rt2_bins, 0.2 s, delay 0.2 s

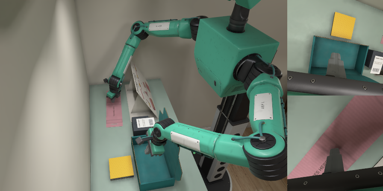R 572 -438 29, 10 -19 -98, -76 -65 5, 0. L 529 213 265, 24 -24 -94, -10 -97 23, 0. Base. Camera 744 778 1114, -24 -72 -65, -95 30 2

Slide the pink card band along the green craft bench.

0 128 128 126 128 128 128 255 128 128 128 128 128 128 255 128 128 128
